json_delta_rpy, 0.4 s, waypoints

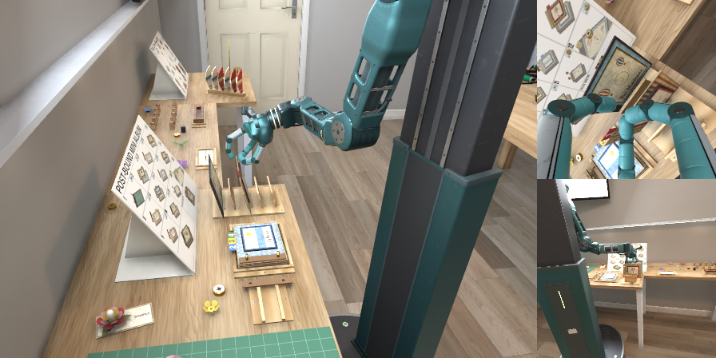R 247 -409 143, 53 -19 -83, -81 19 -56, 8, tips 0 -24 145, 6 4 135, -6 3 135. Base. Camera 607 582 709, -36 -78 -52, -91 42 1

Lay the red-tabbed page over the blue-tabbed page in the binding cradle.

{"arm": {"position": {"x": -2.0, "y": 0.5, "z": -12.1}, "rotation": {"roll": 0.2, "pitch": 0.1, "yaw": 0.2}, "grip": 0.05, "thumb": {"thumb_x": 0.0, "thumb_y": -0.9, "thumb_z": 0.7}, "index": {"index_x": -11.0, "index_y": -6.0, "index_z": -7.9}, "middle": {"middle_x": 11.0, "middle_y": -6.0, "middle_z": -8.2}}, "base": {"forward": 0.1, "left": 0.0, "turn_left": 0.0}}
